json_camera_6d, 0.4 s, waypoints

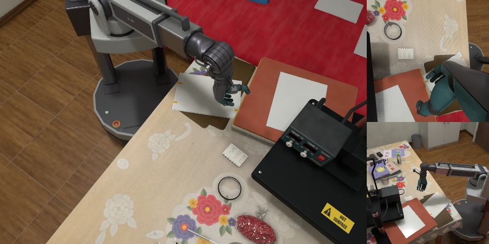R 192 -86 939, 79 17 59, -60 43 67, 60, tips 15 10 122, 21 85 123, 4 85 123, -13 86 120, -28 87 105. Camera 1014, 0 -45 -89
{"arm": {"position": [0.192, -0.086, 0.939], "rotation": [0.139, 0.885, -0.445, -0.598, 0.433, 0.674], "gripper": 0.060, "thumb": [0.015, 0.010, 0.122], "index": [0.021, 0.085, 0.123], "middle": [0.004, 0.085, 0.123], "ring": [-0.013, 0.086, 0.120], "little": [-0.028, 0.087, 0.105]}}

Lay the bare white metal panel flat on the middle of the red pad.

{"arm": {"position": [0.183, -0.088, 0.931], "rotation": [0.140, 0.885, -0.444, -0.599, 0.433, 0.674], "gripper": 0.060, "thumb": [0.015, 0.010, 0.121], "index": [0.021, 0.086, 0.123], "middle": [0.004, 0.086, 0.123], "ring": [-0.013, 0.086, 0.120], "little": [-0.028, 0.087, 0.105]}}
